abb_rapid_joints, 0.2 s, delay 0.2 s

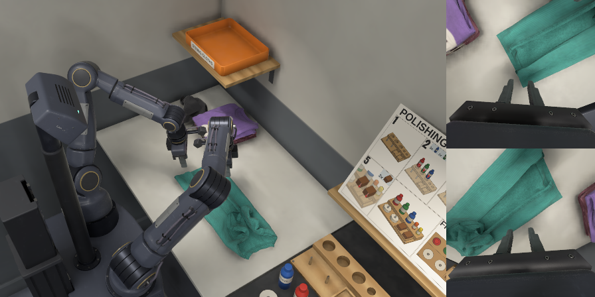R joints -11 44 32 79 -46 74 -94, 521 -6 112, 15 -1 -99, 54 84 7, 32. L joints 12 21 41 110 -41 61 15, 417 125 99, 15 -1 -99, -54 -84 -7, 30. Torso joints 400. Base. Camera -161 -943 1404, 40 57 -72, 83 -55 3
T_ROB_R: MoveAbsJ [-11.2,44.5,31.9,78.6,-45.9,74.2,-94.1], vmax, fine, tool0;
T_ROB_R: g_MoveTo 32.5;
T_ROB_L: MoveAbsJ [12.1,21.4,41.2,110.5,-40.9,61.4,15.3], vmax, fine, tool0;
T_ROB_L: g_MoveTo 29.9;
Set_torso [400.4];
Set_base [0.0,0.0,0.0];

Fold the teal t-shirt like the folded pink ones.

T_ROB_R: MoveAbsJ [-16.3,52.0,32.7,68.5,-46.6,81.1,-103.5], vmax, fine, tool0;
T_ROB_L: MoveAbsJ [11.9,21.6,39.6,109.2,-36.7,62.4,22.5], vmax, fine, tool0;
T_ROB_L: g_MoveTo 32.9;
